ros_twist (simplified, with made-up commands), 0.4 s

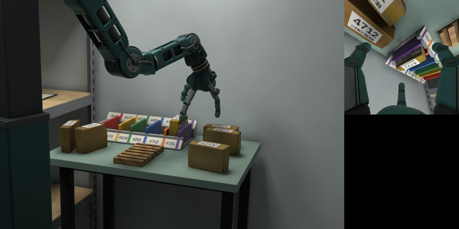R 602 -64 132, 15 31 -94, -59 79 17, 147, tips 0 -82 153, 71 41 152, -71 41 153. Base. Camera -704 -906 455, 79 57 -22, 59 -81 2

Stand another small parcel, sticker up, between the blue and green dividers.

twist: {linear: {x: 0.013, y: -0.088, z: 0.000}, angular: {x: 0.04, y: -0.04, z: -0.69}}
gripper: {position: 0.147}
thumb: {thumb_x: 0.000, thumb_y: 0.000, thumb_z: 0.000}
index: {index_x: 0.000, index_y: 0.000, index_z: 0.000}
middle: {middle_x: 0.000, middle_y: 0.000, middle_z: 0.000}
cmd_vel: {linear: {x: 0.000, y: 0.000}, angular: {z: 0.000}}
